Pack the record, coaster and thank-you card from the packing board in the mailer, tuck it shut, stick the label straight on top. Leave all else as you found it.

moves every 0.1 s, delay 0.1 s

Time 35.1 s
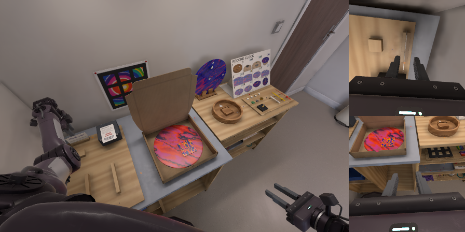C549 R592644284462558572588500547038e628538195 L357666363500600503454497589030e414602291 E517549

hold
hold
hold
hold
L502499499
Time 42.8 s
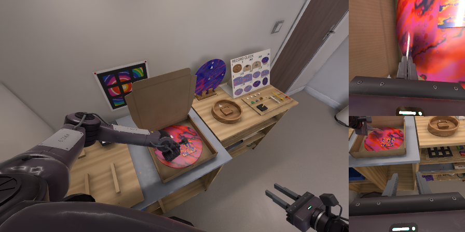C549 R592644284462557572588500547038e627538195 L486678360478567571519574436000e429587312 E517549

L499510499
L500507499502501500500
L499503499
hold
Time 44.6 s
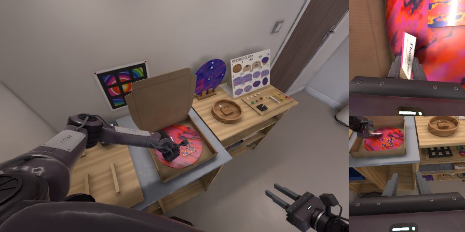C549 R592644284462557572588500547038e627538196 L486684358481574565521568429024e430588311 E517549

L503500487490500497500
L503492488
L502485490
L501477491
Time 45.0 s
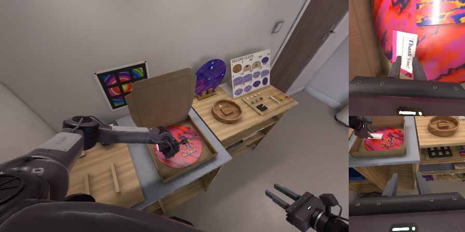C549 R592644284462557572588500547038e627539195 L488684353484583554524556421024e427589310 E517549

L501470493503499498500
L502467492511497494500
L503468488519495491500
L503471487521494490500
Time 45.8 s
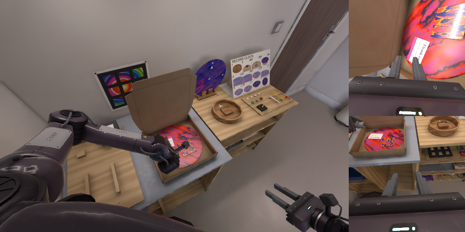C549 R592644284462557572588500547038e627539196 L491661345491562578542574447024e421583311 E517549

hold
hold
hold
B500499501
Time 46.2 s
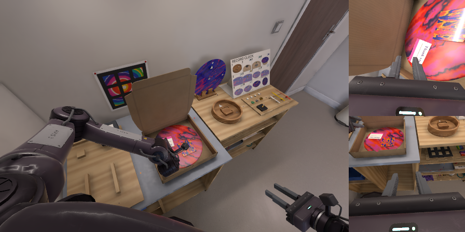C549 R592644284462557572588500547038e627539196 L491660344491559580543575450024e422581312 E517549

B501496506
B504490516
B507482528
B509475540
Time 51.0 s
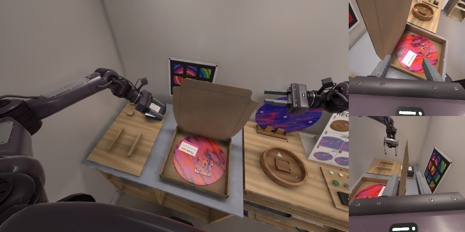C549 R592594359407517533528474593038e611556266 L488624367582557496502490401070e398567300 E517549

L506479516509487475500
R499501499 L506479517509487475500
L504479516508487476500e500521489
L502482512507489480500
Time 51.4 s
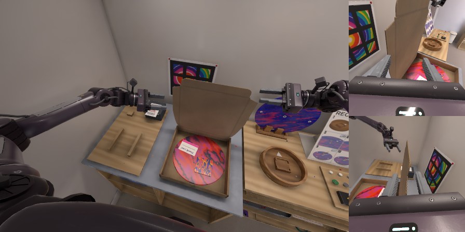C549 R589594360407517533528474592038e610557267 L490615375596523518519499402070e392574292 E517549

L501487507505492486500
L501492503503496492500
hold
L501499499500499499500
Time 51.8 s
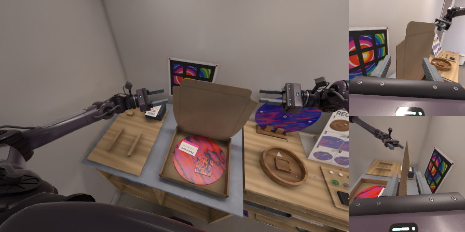C549 R589594360407517533528474592038e610557267 L491609379595500530530502405070e393580289 E517549

L501500499
hold
hold
hold
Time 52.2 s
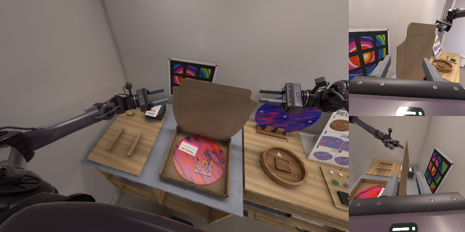C549 R589594360407517533528474592038e610557267 L491609379595499531531501405070e393580288 E517549

R499499496 L501498498
hold
R499499496
hold
hold
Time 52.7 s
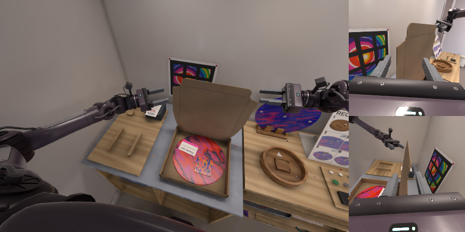C549 R589594360407516533528474592038e611557266 L491609379595499531531501405070e393580288 E517549

R492499500
R483499503
R477499504
R476499504 L500499499
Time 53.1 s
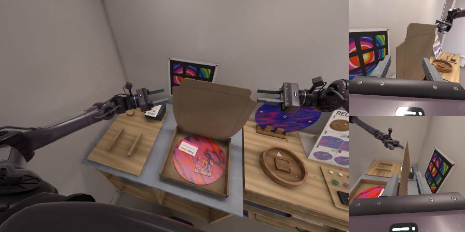C549 R586594361407516533528474592038e611558266 L491609379595499531531501405070e393580289 E517549

R480499503
R486499502
R493499500
R497499498
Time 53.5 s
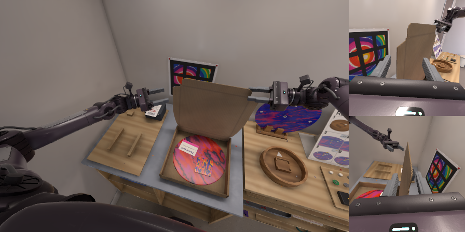C549 R577594363407517533528474592038e610560267 L491609379595499531531501405070e393580289 E517549

hold
hold
R500499497500500500462
hold
hold
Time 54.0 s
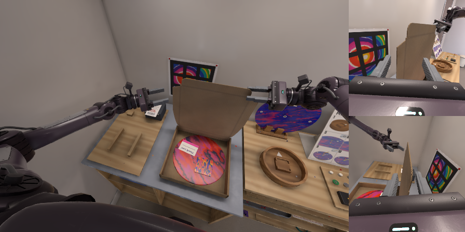C549 R577594363407517533528475593038e610561267 L491609379595499531531501405070e393580289 E517549

hold
hold
hold
hold
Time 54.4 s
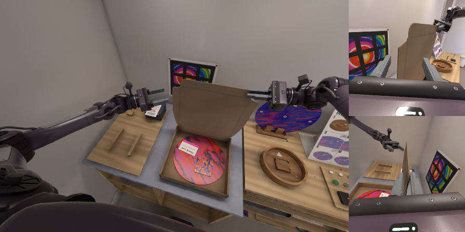C549 R577594363407517533528475592008e610560267 L491609379595499531531501405070e393580289 E517549

hold
R499499498502500499500
R498500496508500498500
R498501493514501496500
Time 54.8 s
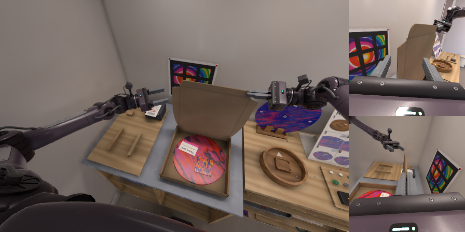C549 R577594363407517533528473592002e610560267 L491609379595499531531501405070e393580289 E517549

R498502490522501493500
R498503490529501491500
R499504492531501490500
R499505493532501490500
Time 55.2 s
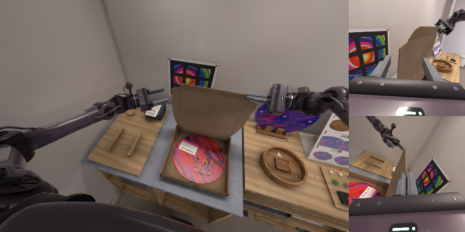C549 R575595360409514538524441578002e616567258 L491609379595499531531501405070e393580289 E517549

R499506495532500490500
R499507495531500490500 L500500499
R499508496531501490500
R499508496531501490500
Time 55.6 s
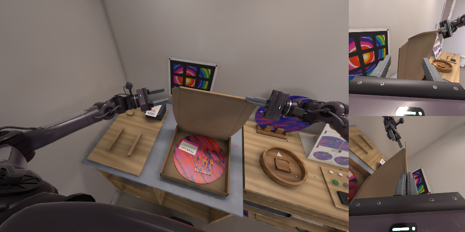C549 R575598358410507543513410542002e619572250 L492609379595499531531501405070e393580289 E517549

R500508497531500490500
R500508498531500490500
R500508499531500490500
R500508500531500490500
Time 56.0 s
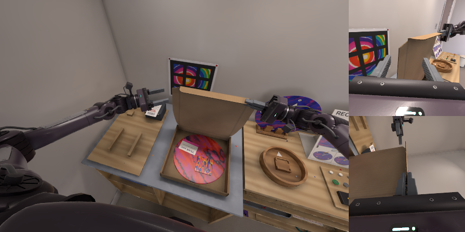C549 R575601358411499545499400496002e620576246 L492609379595499531531501405070e393580289 E517549

R500508500531500490500
R500507500527500491500
R500503500508500497500
R499498498487500503500
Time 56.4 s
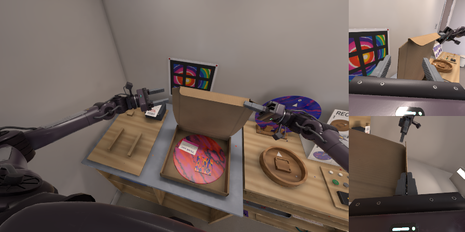C549 R575603358410492543488411457002e618578248 L492609379595499531531501405070e393580289 E517549

R499496497475500507500
R499494497471500508500
R499494498470500509500
R500494499470500509500
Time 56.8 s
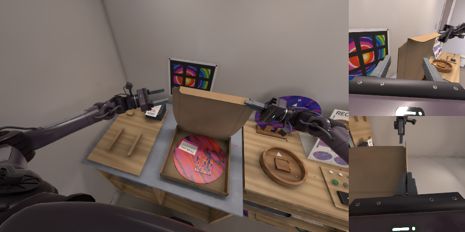C549 R575601358411498545498400493002e619577247 L492609379595499531531501405070e393580289 E517549

R500494500470500509500
R500494500471500508500
R500496500478500506500
R500498499486500504500
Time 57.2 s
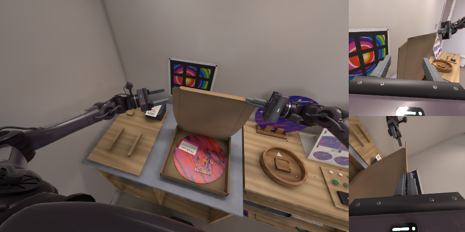C549 R575598358410507544512408538002e620573248 L492609380595499531531501405070e393580289 E517549

R499499499493500502500
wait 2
R499501498500500500540
R499501498500500500540
R499501498500500500540
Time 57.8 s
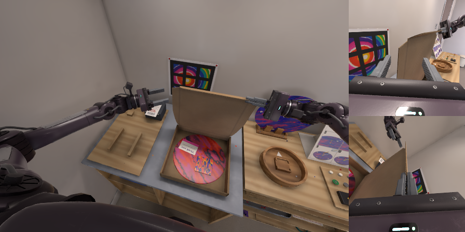C549 R575598358410508543514411543002e619573249 L492609379595499531531501405070e393580289 E517549

R499501499500500500540
R500501499500500500540
R500499499501500500540
R499498498501500500540
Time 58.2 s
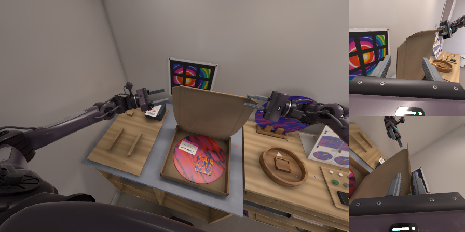C549 R575598358410508543514411544032e619573249 L492609379595499531531501405070e393580289 E517549

R499498497500500500531
hold
hold
R502499499
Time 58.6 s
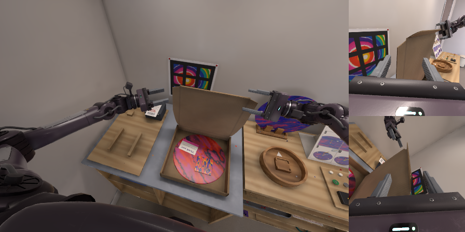C549 R575598358410508543514411544070e619573249 L491609379595499531531501405070e393580289 E517549

R508499497
R517499494
R529499491499500500500
R537499489498501501500
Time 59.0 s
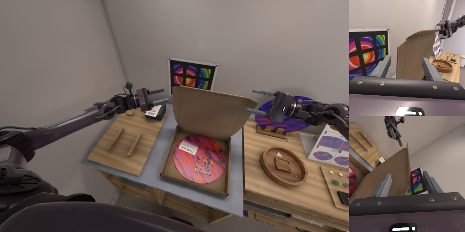C549 R581598357410508543514411544070e620572248 L492609379595499531531501405070e393580289 E517549

R537505488494503506500
R531513488489506511500
R518518490485508514500
R505521492483509515500
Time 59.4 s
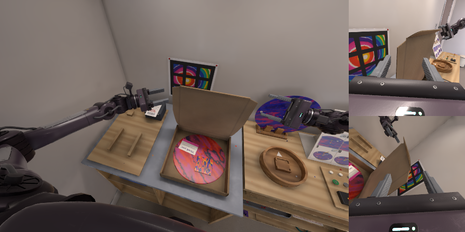C549 R596603352413502550530422555070e621573245 L491609379595499531531501405070e393580289 E517549

R499523493483510516500
R498523494483510516500
R498523494483510516500
R498523494483510517500
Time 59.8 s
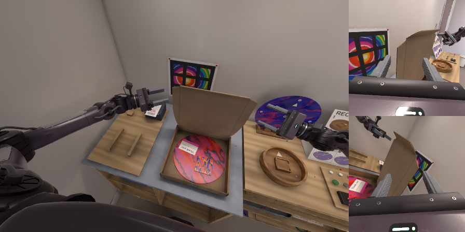C549 R596612350421498561552445566070e619584238 L491609379595499531531501405070e393580289 E517549

R499524494483510517500
R500523495484510516500
R500522495484509515500
R499521494485508514500
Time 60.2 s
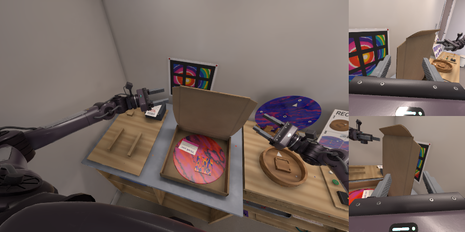C549 R596623349432497573572479566070e614596229 L492609379595499531531501405070e393580289 E517549

R499515495489506510500
R499509497494504506500
R500503499498502503500
hold
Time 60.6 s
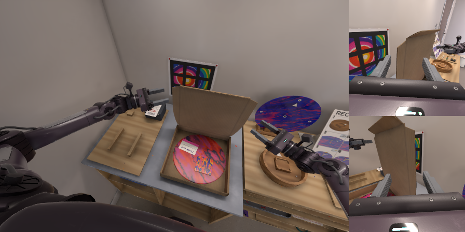C549 R596629347438499579579499562070e609602224 L492609380595499531531501405070e393580289 E517549

hold
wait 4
R500499499
hold
hold
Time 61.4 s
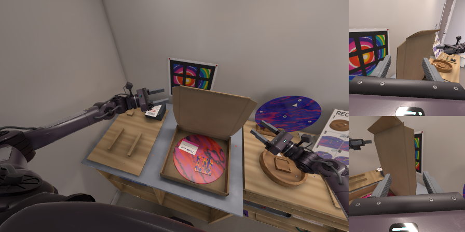C549 R596629347438498579579499562070e609603224 L492609380595499531531501405070e393580289 E517549

R499499499
hold
R498498503 L503499501
R497499509 L508499505
R493499515 L513499507
R489499517 L518499507
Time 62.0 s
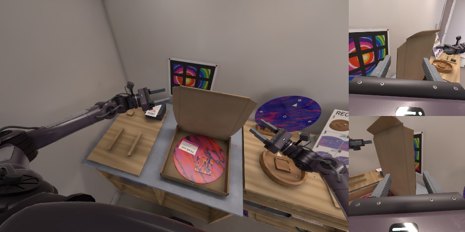C549 R595629350438498579579499562070e609602227 L493609381595499531531501405070e395581291 E517549

R485499517 L521499506
R485499517 L522499505
R486498515 L520498504
R489499511 L515499504
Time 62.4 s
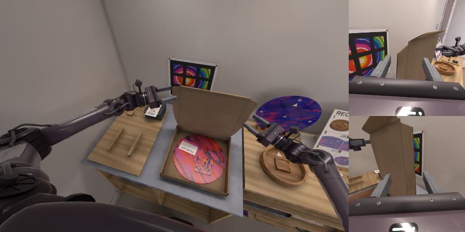C549 R589629358438498579579499562070e606603233 L502609384595499531531501405070e400584294 E517549

R493499506 L509499502
R497498502 L504499499
R499499499
hold
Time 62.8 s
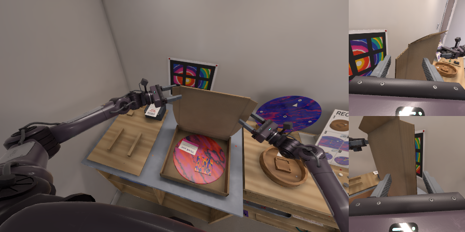C549 R586629362438499579579499562070e604603236 L507609385595499531531501405070e403586296 E517549

L499499499
hold
hold
R500499499 L499500499
hold
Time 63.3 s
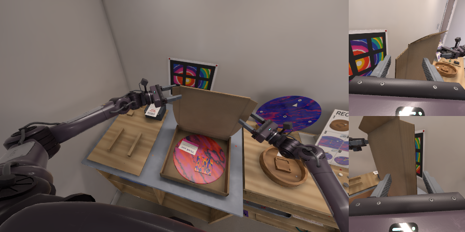C549 R586629362438499579579499562070e605603236 L507609386595499531531501405070e403586297 E517549

R500499498 L499499499
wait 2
R500499499500500500460 L500499499500500500460
R500499499500500500460 L500499499500500500460
R499499499500500500460 L500499498500500500460
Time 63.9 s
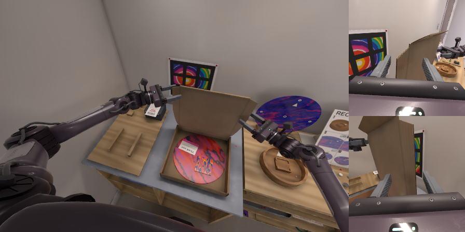C549 R587629362438499579579499562070e605603237 L506609386595499531531501405070e403586297 E517549

hold
L499499499500500500460
R500499498500500500460 L500499499500500500460
R500499498500500500460 L501499498500500500470
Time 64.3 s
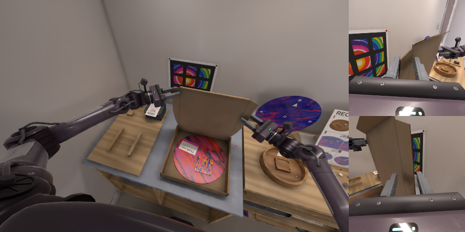C549 R586629362438499579579499562035e605603237 L506609386595499531531501405030e403586297 E517549

R500499498500500500470
hold
hold
hold
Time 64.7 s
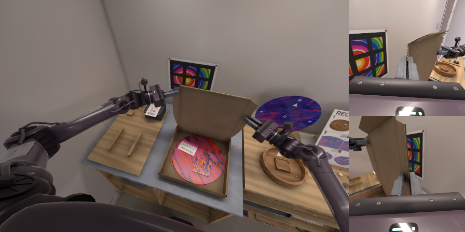C549 R586629362438499579579499562007e605603237 L506609386595500531531501405002e403585297 E517549

hold
hold
Re503496502
Re508492499
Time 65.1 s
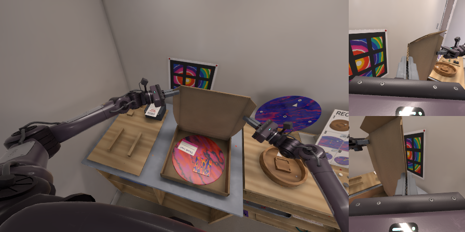C549 R586629362438499578578499562002e605603237 L507609386595500531531501405002e403585297 E517549

Re510491497
Re511490499
Re511489499
Re509490500
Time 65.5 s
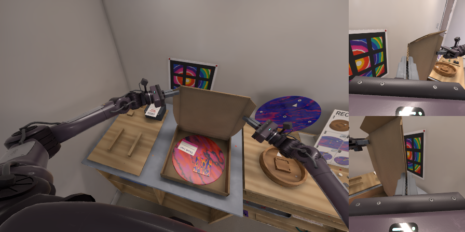C549 R586629362438498578578499562002e609599235 L507609386595499530530501405002e403586297 E517549

Re508490503
Re508489504
Re507489505
Re506490505 L499499499500498500500
